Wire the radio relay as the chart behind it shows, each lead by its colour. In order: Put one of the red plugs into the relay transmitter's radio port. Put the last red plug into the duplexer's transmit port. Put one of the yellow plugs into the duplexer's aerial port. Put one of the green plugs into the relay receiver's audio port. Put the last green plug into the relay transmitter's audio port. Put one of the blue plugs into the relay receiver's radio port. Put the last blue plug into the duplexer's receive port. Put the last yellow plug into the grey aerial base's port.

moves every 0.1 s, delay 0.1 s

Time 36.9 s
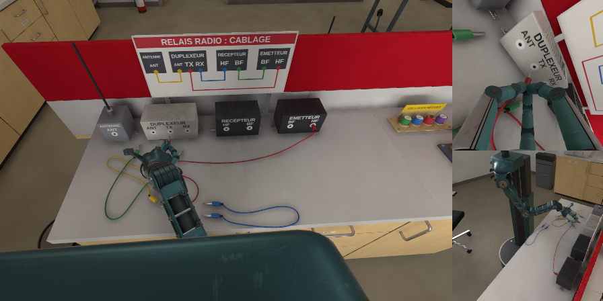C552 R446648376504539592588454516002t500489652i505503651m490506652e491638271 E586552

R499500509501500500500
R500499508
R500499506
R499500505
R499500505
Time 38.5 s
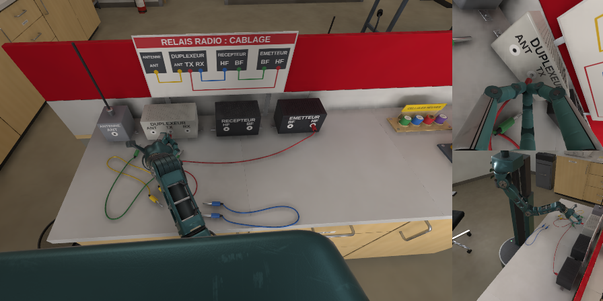C552 R445649384504539592587454516002t500489652i505503651m490506652e489634278 E586552

R500500513
R500499513t500504499i499499499m505497498
R500499515i498499499
R500499516t500504499i498499498m506496497
R501500517
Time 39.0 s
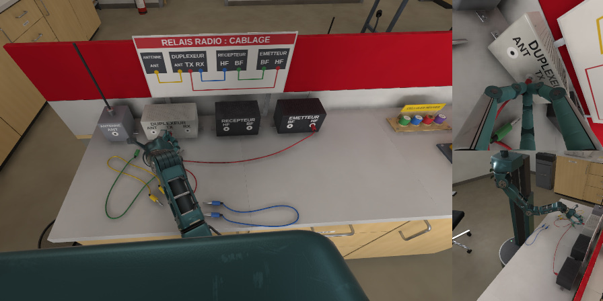C552 R445648387503540592587454516002t500490651i505503651m489506652e488633282 E586552

hold
R500500509
hold
hold
R501500503
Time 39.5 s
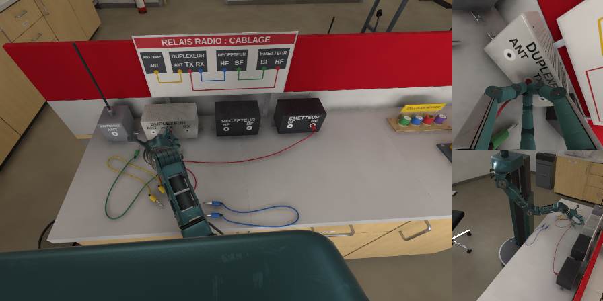C552 R445648389503539592587454516002t500490651i505503650m489506652e488632282 E586552

R501500499i498499499
R501500499t500501499i501501500m503498498
R500498499t500495500i507504502m498501500
R500497499t500491501i511506503m494504501
R500495499t500496501i507504502m497502501
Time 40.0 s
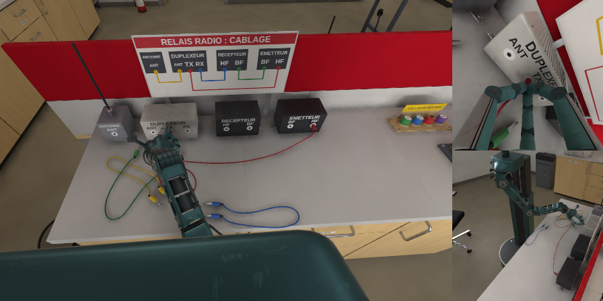C552 R445648387504539592588454516006t500487652i508505651m489506652e488632280 E586552

R500494498t500494501i507504501m494503501
R500493495
R501492490
R501491486
R501491484
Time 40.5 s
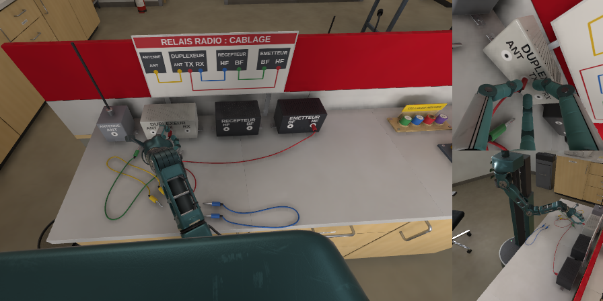C552 R446644384504539592587454516023t500480653i517510652m483510653e489634278 E586552

R501493484
R501496487
R500497492
R500499496
hold
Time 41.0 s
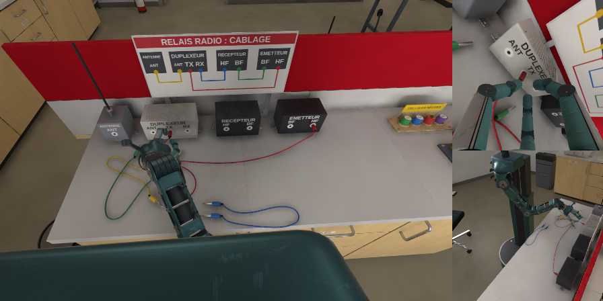C552 R446642378503539592587454516023t500480653i517510652m483510653e489636274 E586552

hold
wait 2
R501499495
R501498490
R501498485
R501499482
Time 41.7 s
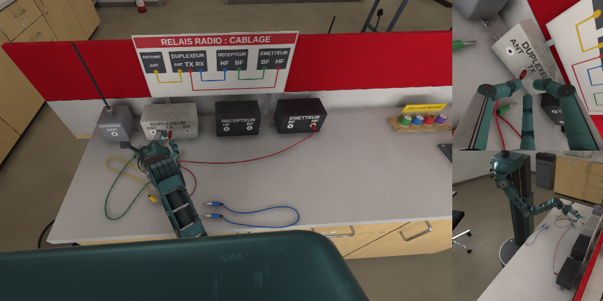C552 R446641374503539592588454516023t500480653i517510652m483510653e490637272 E586552

R501499485
R500499491
R500500496
hold
hold
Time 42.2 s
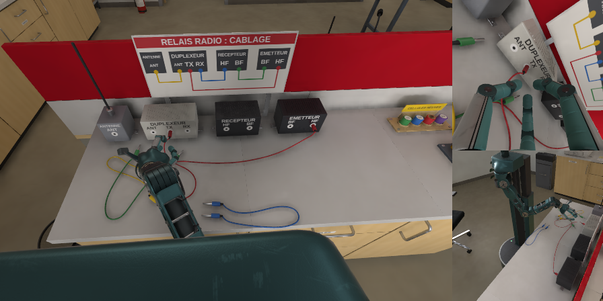C552 R446641370504539592588454516023t500480653i517510652m483510653e491639268 E586552

hold
B498500500
B491500500
B482500500
B472500501
B463500502
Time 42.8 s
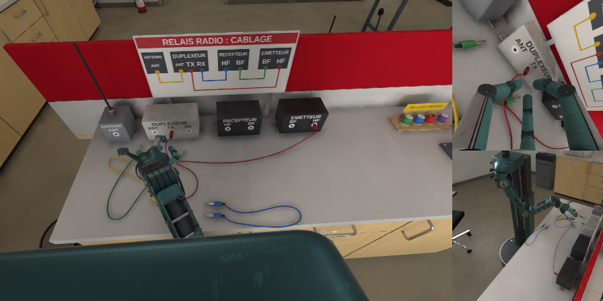C552 R446641370503539592588455516023t500480653i517510652m483510653e488639268 E586552

B455500502
B447500502
B441500502
B436500502
B433500502
